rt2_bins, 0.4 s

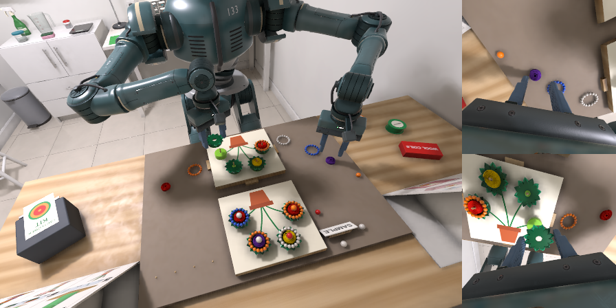R 383 -81 112, 0 0 -100, 43 -90 1, 56. L 493 254 68, 0 0 -100, -62 -78 0, 43. Base. Camera 875 -102 568, -67 9 -74, 23 97 -9

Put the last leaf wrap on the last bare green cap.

0 123 132 127 128 128 129 125 130 133 126 128 128 128 156 128 128 128
